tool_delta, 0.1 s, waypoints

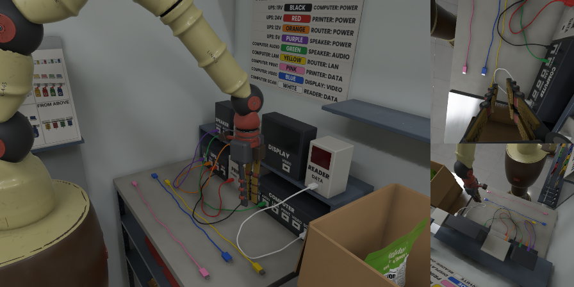R 93 490 759, 5 100 -4, 64 0 77, 21. Base. Camera 660, 0 40 92, 100 0 0

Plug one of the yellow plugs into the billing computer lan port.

R464471535502500519500 B500500500
